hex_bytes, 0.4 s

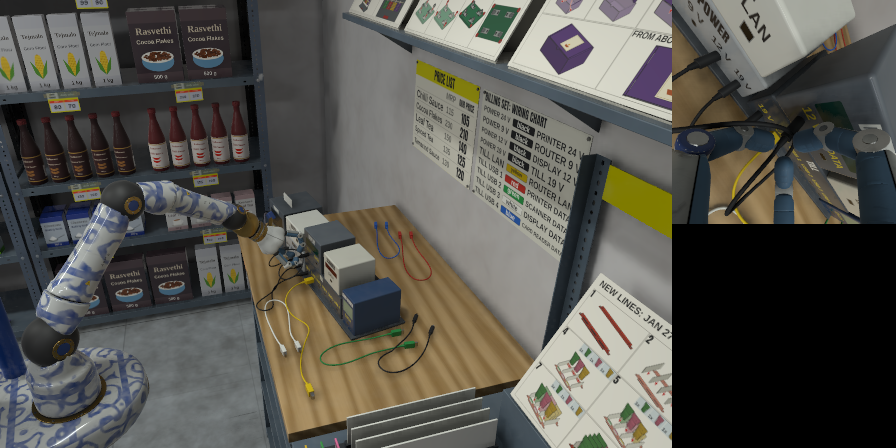R -130 830 1386, 66 69 30, 68 -36 -64, 20, tips 0 -18 133, 16 9 133, -16 9 133. Base. Camera 1790, -1 46 89, 100 2 0

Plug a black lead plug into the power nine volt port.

88B84F63190461A7F8DBA800800800800800800800800800800800800
